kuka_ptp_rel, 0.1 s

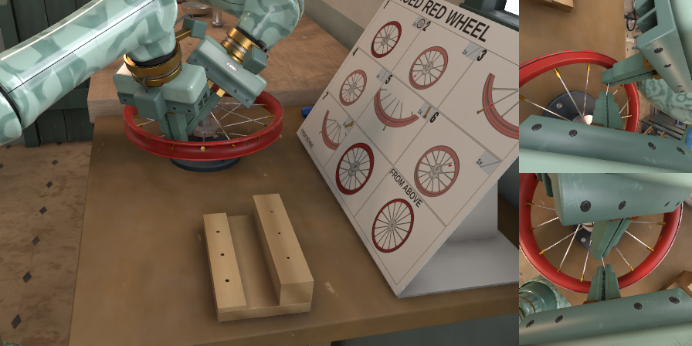R joints 92 -4 -69 70 -136 104 132, 540 130 75, 3 34 -94, 100 -8 0, 2. L joints 106 30 -97 62 -90 123 91, 543 167 81, -50 -40 -76, -82 -6 57, 0. Torso joints 223. Base. Camera 805 -490 406, -19 84 -50, 97 24 3

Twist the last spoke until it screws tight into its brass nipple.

R: PTP_REL {A1 0.00, A2 -0.01, A3 0.00, A4 -0.05, A5 0.01, A6 -0.01, A7 -0.03}
R: GRIP(0.0)
L: PTP_REL {A1 -0.23, A2 2.94, A3 2.08, A4 6.11, A5 -1.21, A6 -5.86, A7 2.87}
